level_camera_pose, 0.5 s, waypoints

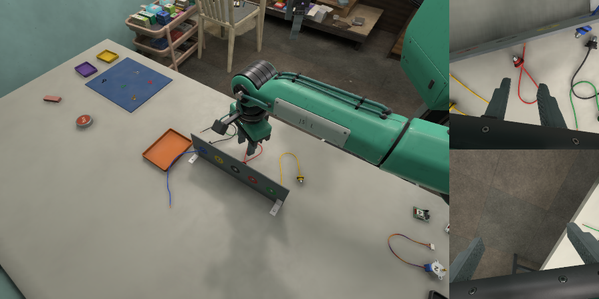R 201 364 716, 0 100 0, -3 0 -100, 110. L 52 503 359, -1 100 0, -49 -1 87, 35. Camera 589, -1 82 57, 100 1 0
R550591429500600500497500400110 L513626340499600500451499587035

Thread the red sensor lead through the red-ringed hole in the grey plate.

L515635341499600500452499588035
